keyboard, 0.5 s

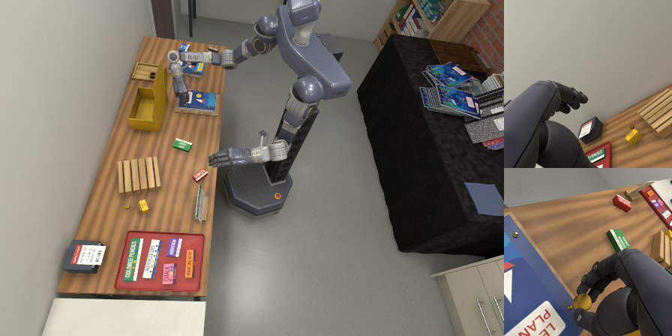R -217 1234 1197, 1 100 -1, 38 -1 -92, 13, tips 15 33 124, 24 62 125, 6 60 125, -10 43 56, -22 41 51. L 21 993 625, -57 82 -6, 82 57 8, 96, tips 15 12 123, 21 -106 124, 4 -106 125, -13 -107 122, -28 -104 102. Base. Camera 1322, 12 85 52, 99 -14 0

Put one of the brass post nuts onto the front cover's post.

R> f27 s1 x13
